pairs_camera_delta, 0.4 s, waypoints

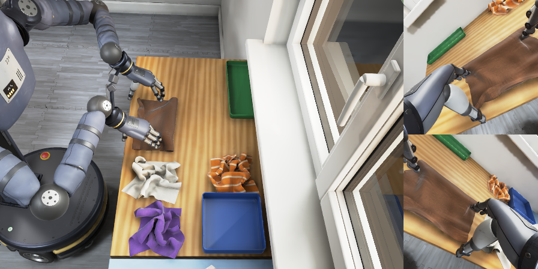R -211 15 1273, -4 55 83, 100 1 4, 96, tips 15 -11 123, 21 105 124, 4 106 125, -13 106 121, -28 104 103. L -212 -138 1386, -5 63 77, -100 -2 -4, 96, tips 15 12 123, 21 -104 125, 4 -106 125, -13 -107 122, -28 -104 103. Base. Camera 1846, 5 -59 -80

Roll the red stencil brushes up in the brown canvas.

R: position x=+2 y=+8 z=-14 rotation rx=+0.0 ry=-0.6 rz=-0.8 thumb thumb_x=+0 thumb_y=+0 thumb_z=+0 index index_x=+0 index_y=-1 index_z=+0 middle middle_x=+0 middle_y=-2 middle_z=+0 ring ring_x=+1 ring_y=-2 ring_z=+0 little little_x=+1 little_y=+0 little_z=+0 | L: position x=+12 y=+4 z=-10 rotation rx=+0.8 ry=+0.1 rz=+0.0 thumb thumb_x=+0 thumb_y=-2 thumb_z=+1 index index_x=+0 index_y=+1 index_z=+0 middle middle_x=+0 middle_y=+2 middle_z=+0 ring ring_x=+0 ring_y=+3 ring_z=+0 little little_x=+0 little_y=+1 little_z=+1
